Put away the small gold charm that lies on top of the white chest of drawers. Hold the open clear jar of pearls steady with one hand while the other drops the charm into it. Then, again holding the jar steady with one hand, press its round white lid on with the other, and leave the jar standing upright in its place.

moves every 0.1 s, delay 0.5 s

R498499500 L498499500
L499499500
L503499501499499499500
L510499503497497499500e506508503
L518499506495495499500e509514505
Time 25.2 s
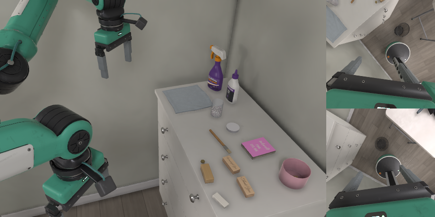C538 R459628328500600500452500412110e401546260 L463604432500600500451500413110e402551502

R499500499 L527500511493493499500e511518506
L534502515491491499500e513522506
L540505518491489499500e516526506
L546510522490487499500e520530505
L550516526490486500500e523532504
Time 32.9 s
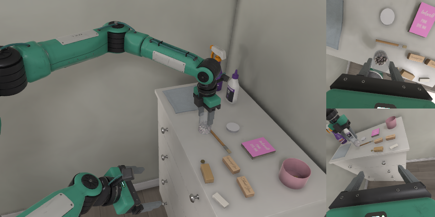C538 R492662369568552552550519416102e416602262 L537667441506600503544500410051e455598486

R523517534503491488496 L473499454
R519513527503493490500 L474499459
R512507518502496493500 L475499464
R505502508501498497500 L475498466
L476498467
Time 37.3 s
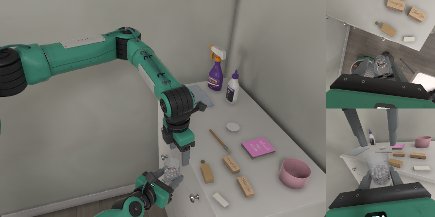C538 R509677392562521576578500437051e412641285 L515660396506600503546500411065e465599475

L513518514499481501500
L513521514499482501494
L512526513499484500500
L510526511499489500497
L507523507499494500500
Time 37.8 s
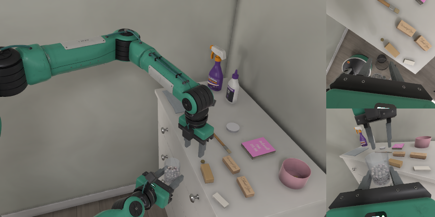C538 R509677392562521576578500437051e412641285 L526669406502600502568500426051e464601475

L503515503
L500506501
hold
hold
L499499500500500499494
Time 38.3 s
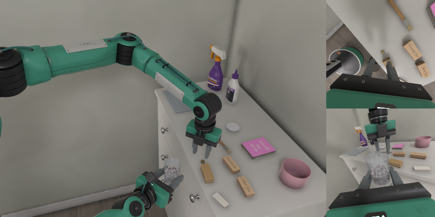C538 R509677392562521576578500437051e412641285 L534683414500600500587500451036e466605473

L500501501500499500500
L501503502500498500500
L501503502500497500500
L501503502501497500500
L501503502
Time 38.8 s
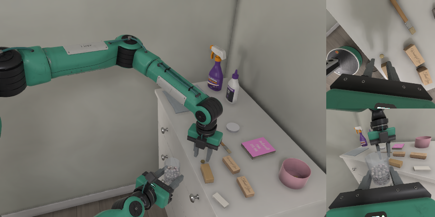C538 R509677392562521576578500437051e412641285 L534686414500600500588500452036e466606473

L501503502500498499500
L500504501
L499504500
L499504499
L499504499
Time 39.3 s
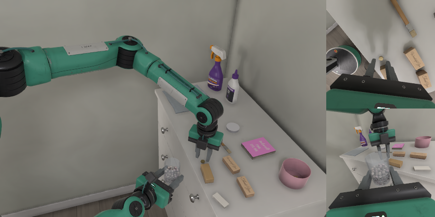C538 R509677392562521576578500437051e412641285 L536688415500600500589501455030e466607472

L498504500
L498504500
L498503500
L499503500
L499504500
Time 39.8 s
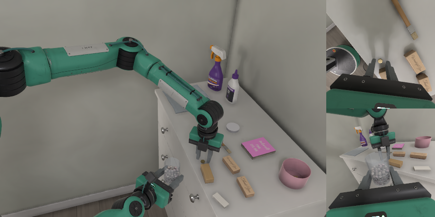C538 R509677392562521576578500437051e412641285 L536691416500600500590500457030e466608471

L498504499
L498499500
hold
hold
hold
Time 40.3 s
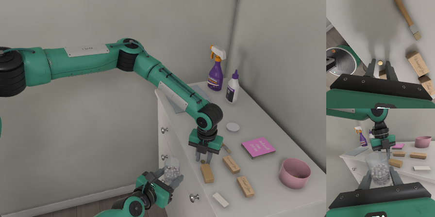C538 R509677392562521576578500437051e412641285 L536694416500600500590500457030e467609471

hold
hold
L498498499
L498498499500500500470
hold
hold
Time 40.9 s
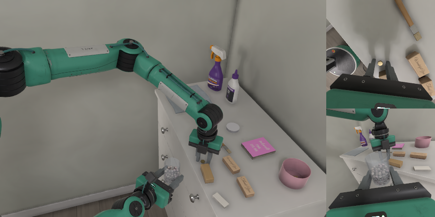C538 R509677392562521576578500437051e412641285 L536694416500600500590500457029e467609471

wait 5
L499499500
hold
hold
hold
L498488499
L496476497
L492464494
L488458489
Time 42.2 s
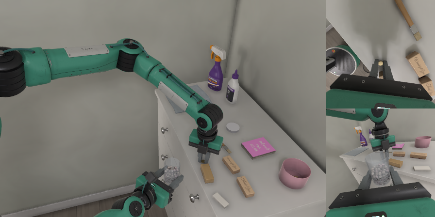C538 R509677392562521576578500437051e412641285 L536694416500600500590500457014e467609471

L482456484
L477458479
L474459476
L473462475500501501500e502488499
L474469475500506501500e503492497
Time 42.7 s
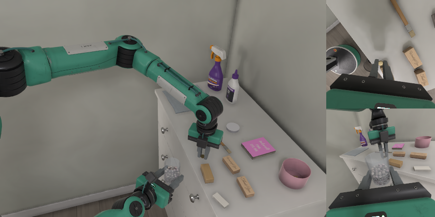C538 R509677392562521576578500437051e412641285 L534681414501600500590499457014e465605474

L476477477500511500500e505495494
L480488482500513500500
L485495487500514501500
L488499489500515501500
L488499490500515500500
